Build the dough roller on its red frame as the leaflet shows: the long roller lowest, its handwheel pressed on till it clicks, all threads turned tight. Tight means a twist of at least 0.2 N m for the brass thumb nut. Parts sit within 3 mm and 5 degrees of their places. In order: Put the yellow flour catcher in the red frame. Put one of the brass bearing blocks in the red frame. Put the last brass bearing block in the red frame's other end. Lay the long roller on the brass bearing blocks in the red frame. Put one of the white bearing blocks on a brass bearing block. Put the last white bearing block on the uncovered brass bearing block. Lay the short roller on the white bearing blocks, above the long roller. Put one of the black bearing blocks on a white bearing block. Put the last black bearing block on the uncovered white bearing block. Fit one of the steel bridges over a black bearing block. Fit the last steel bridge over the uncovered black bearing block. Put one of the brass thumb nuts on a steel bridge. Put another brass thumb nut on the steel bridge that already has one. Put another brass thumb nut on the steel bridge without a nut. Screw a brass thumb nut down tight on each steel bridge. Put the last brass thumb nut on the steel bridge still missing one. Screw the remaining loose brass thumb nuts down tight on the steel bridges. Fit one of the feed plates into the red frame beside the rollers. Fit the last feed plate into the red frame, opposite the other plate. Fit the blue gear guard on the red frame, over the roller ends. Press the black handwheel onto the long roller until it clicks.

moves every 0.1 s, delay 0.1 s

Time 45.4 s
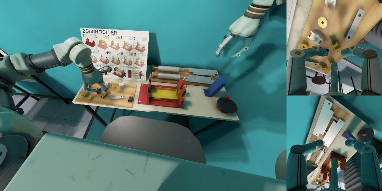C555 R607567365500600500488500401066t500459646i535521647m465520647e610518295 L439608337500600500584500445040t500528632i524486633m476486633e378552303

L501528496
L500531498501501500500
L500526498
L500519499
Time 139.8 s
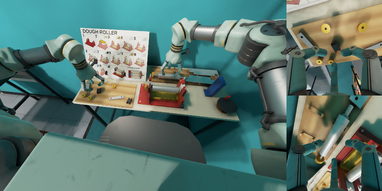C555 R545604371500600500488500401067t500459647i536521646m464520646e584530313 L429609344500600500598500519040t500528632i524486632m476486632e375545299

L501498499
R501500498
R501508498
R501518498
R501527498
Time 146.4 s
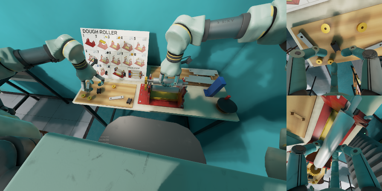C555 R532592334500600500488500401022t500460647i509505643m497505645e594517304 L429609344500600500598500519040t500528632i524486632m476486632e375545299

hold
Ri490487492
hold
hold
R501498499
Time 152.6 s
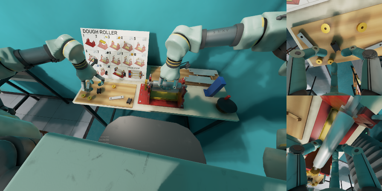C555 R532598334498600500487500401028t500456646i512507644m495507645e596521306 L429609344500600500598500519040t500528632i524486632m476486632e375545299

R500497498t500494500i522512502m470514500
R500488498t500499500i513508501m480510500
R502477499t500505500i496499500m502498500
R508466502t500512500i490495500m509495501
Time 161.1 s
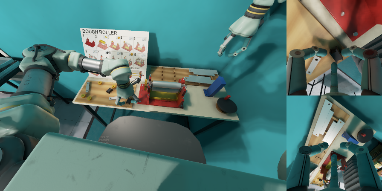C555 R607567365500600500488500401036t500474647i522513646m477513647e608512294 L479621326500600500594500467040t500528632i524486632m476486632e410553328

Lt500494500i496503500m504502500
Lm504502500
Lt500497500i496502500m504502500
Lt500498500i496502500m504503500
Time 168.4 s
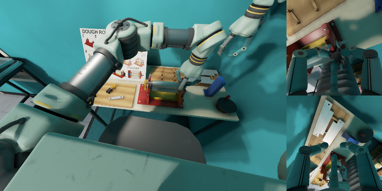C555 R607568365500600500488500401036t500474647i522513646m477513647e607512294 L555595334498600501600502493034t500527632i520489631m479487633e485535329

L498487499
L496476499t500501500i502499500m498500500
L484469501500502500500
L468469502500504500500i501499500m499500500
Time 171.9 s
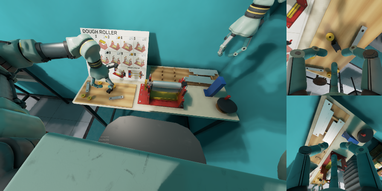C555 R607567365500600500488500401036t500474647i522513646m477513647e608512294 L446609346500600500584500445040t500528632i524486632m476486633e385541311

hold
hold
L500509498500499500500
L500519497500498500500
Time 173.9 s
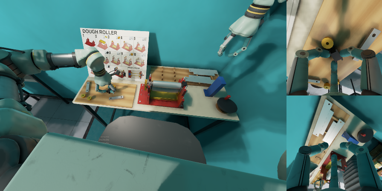C555 R607567365500600500488500401036t500474647i522513646m477513647e608512294 L446621345500600500585500447027t500524632i517490632m482489632e386547312

hold
Li499501500m502502499
hold
Lm501503499
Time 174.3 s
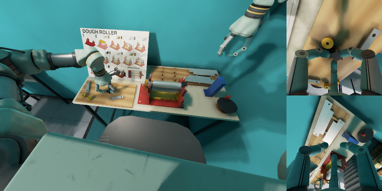C555 R607567365500600500488500401036t500474647i522513646m477513647e608512294 L446621345500600500585500447026t500523632i517490632m483489632e386547312

hold
hold
L502487499
L506476498500499500500
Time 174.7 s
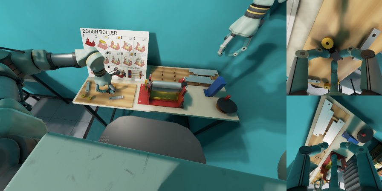C555 R607567365500600500488500401036t500474647i522513646m477513647e608512294 L446621345500600500585500447026t500523632i517490632m483490632e386547312

L521465497501496500500
L538461496500492501500
L557458495501488501500
L569456494500486501500
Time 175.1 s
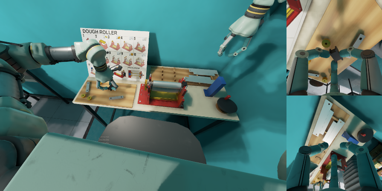C555 R607567365500600500488500401036t500474647i522513646m477513647e608512294 L453612345500600500587500451026t500523632i517490632m483490632e389544314

L575455493500484501500
L577455492500484500500
L578455492501484500500
L578457492501484500500
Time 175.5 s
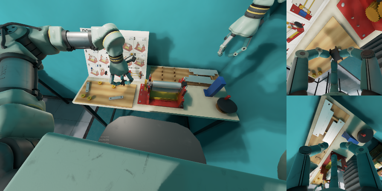C556 R607568365500600500488500401036t500474647i522513646m477513647e607512294 L476598343499600500594501466026t500523632i517490632m483490632e405537325

L577464492501485500500i500502500
L573472493501486500500
L563484493500488500500
L549494495500491500500
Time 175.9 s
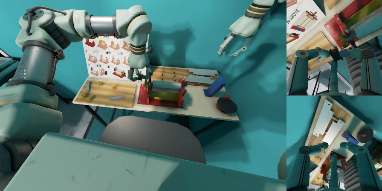C555 R607567365500600500488500401036t500474647i522513646m477513647e607512294 L499587341498600501598502482026t500523633i517490632m483490632e428530333

L530502496500494500500
L515506498
L504506499
hold
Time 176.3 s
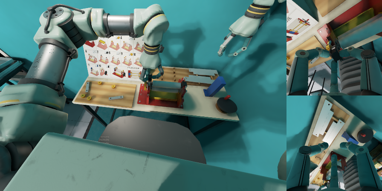C556 R607568365500600500488500401036t500474647i522513646m477513647e607512294 L510588340498600501599502488026t500523633i517490632m483490632e440530335

hold
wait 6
L498499499
hold
hold
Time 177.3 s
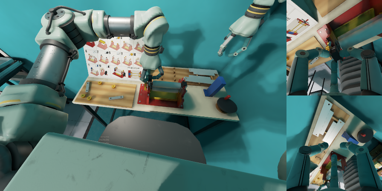C556 R607567365500600500488500401036t500474647i522513646m477513647e607512294 L510589340498600501599502488026t500523633i517490632m483490632e441531335

L498499498
hold
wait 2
L499500499
L498502499
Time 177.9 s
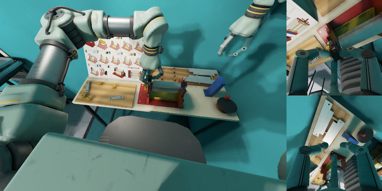C556 R607567365500600500488500401036t500474647i522513646m477513647e607512294 L509589340498600501599502488026t500523633i517490632m483490632e440531335

L498504499
L498506498
L498506498e502511502
L498507499e502511502
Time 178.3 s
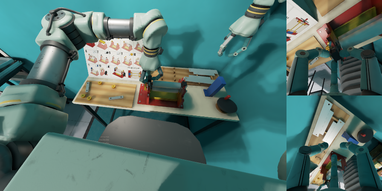C556 R607567365500600500488500401036t500474647i522513646m477513647e607512294 L509590340498600501599502488026t500523633i517490632m483490632e440532336

L498506499
L498507499
L499505499
hold
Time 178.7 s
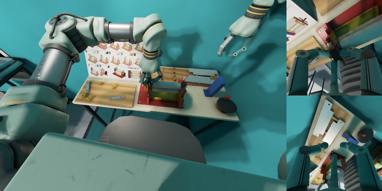C556 R607568365500600500488500401036t500474647i522513646m477513647e607512294 L509593340498600501599502488026t500523632i517490633m483490632e440535336

hold
hold
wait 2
Lt500499500m501501500
Lt500499500i499500500m501500500
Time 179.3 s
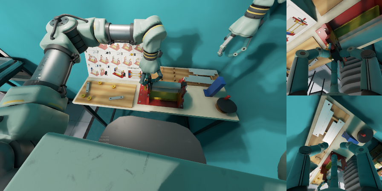C556 R607568365500600500488500401036t500474647i522513646m477513647e607513294 L509594340498600501599502488026t500523632i517490633m483490632e440535336

Lt500502500i501499500m499499500
Lt500503500i503498500m497499500
Lt500504500i504498500m496498500
Lt500503500i505498500m495498500
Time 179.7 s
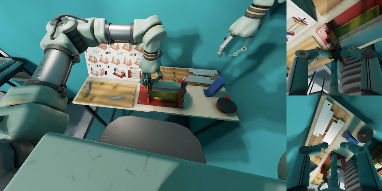C556 R607568365500600500488500401036t500474647i522513646m477513647e607512294 L509594340498600501599502488029t500525633i518489633m482489633e440535336

Lt500501500i504498500m496498500
L499497499
L498487499
L496476498500501500500
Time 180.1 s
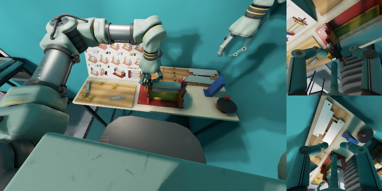C556 R607568365500600500488500401036t500474647i522513646m477513647e607512294 L509594340498600501599502488038t500528633i523487633m477487633e440535336

L485472497500509500500
L472476495500520500500
L453488492500533500500
L439501490499544500500
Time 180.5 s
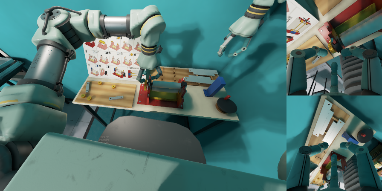C556 R607568365500600500488500401036t500474647i522513646m477513647e607512294 L506587340498600501598502481038t500527633i523486633m477487633e436530335

L430512489499551500500
L427520488498554500500
L428526488498555500500
L431531489499554499500
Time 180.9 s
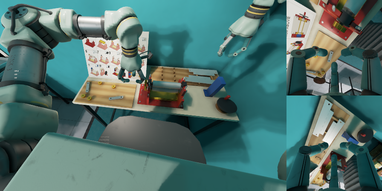C556 R607568365500600500488500401036t500474647i522513646m477513647e608513294 L486589337499600501577502437038t500527633i523486633m477487633e417529330

L437534489499552499500
L445536491499547499500
L461537493499534500500
L476536495
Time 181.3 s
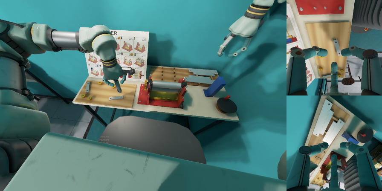C555 R607568365500600500488500401036t500474647i522513646m477513647e608513294 L466599334500600500532500405038t500527633i523486633m477487633e397533320

L490530497500508501500
L497521498
L499512499
hold
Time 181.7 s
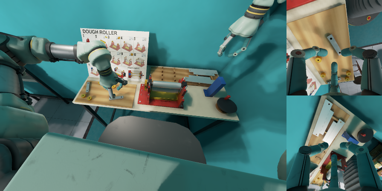C555 R607568365500600500488500401036t500474647i522513646m477513647e608513294 L460610333500600500515500401038t500527633i523486633m477487633e393538317

hold
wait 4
L501498499
L502498499
hold
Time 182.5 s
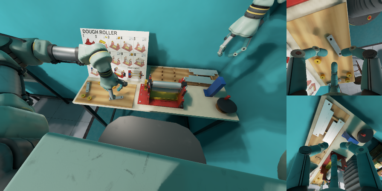C555 R607568365500600500488500401036t500474647i522513646m477513647e608513294 L460611333500600500515500401038t500527633i523486633m477487633e393539317

hold
hold
hold
L499509498
L499519498
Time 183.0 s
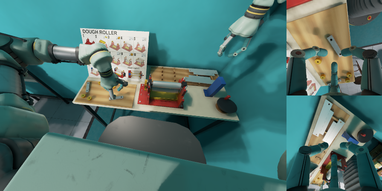C555 R607568365500600500488500401036t500474647i522513646m477513647e608513294 L461611333500600500515500401038t500527633i523486633m477487633e393539318

L499529498
L499531499
L500526499
L500519499
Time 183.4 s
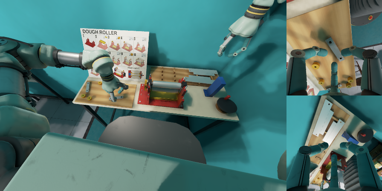C555 R607568365500600500488500401036t500474647i522513646m477513647e608513294 L460618333500600500515500401038t500527633i523486633m477487633e393543318

L500510499
L500505498
hold
Lt500494500i496502500m504502500
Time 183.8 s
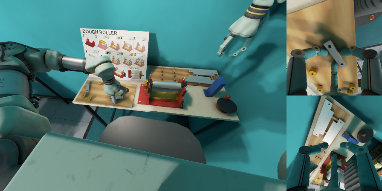C555 R607568365500600500488500401036t500474647i522513646m477513647e608513294 L460623333500600500515500401038t500527633i523486633m477487633e394546319

Lt500493500m505502500
Li496503500m505502500
Lt500497500i496503500m505503500
Lt500502500i496503500m504503500
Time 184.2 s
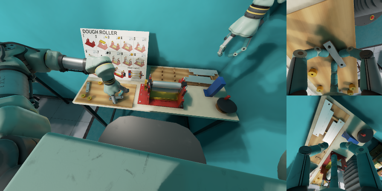C555 R607568365500600500488500401036t500474647i522513646m477513647e608513294 L460623333500600500515500401029t500521633i520488633m481488633e394546319

Li500500499m504503500
Li501499500m505503500
Lt500499499i499501499m501501499
Lt500495497i493504497m504503496
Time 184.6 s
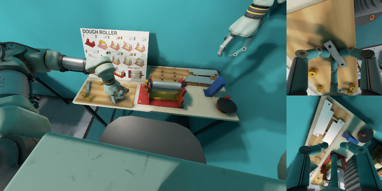C555 R607568365500600500488500401036t500474647i522513646m477513647e608513294 L460623333500600500515500401025t500523633i518489632m485491633e394546319

Lt500491496i489507494m508505494
Lt500490495i488507493m510507493
Li493506494m507507494
Lt500489494i495507496m506508495
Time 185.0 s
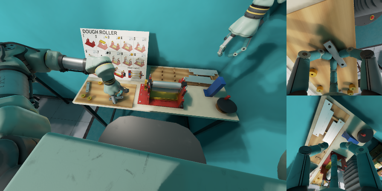C555 R607568365500600500488500401036t500474647i522513646m477513647e608513294 L460623333500600500515500401016t500521632i510491630m490491630e394546319

Li497507497m504508496
Lt500489495i498508498m504509496
hold
hold
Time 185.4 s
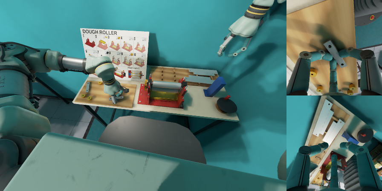C555 R607568365500600500488500401036t500474647i522513646m477513647e608513294 L460623333500600500515500401014t500521633i509491630m492492630e394546319

L502488499t500489494i498509497m503510496
L506476499500498499500
L520462500500491500500i494507494m506507493
L534452500500484500500
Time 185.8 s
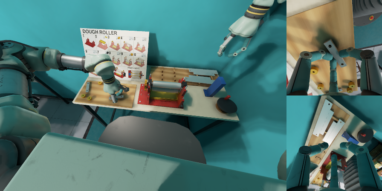C556 R607568365500600500488500401036t500474647i522513646m477513647e608513294 L461620333500600500516500401014t500521633i509492630m492492631e394545318

L548445501501477501500
L556440501501473500500
L561437500501471500500
L563437500500471500500
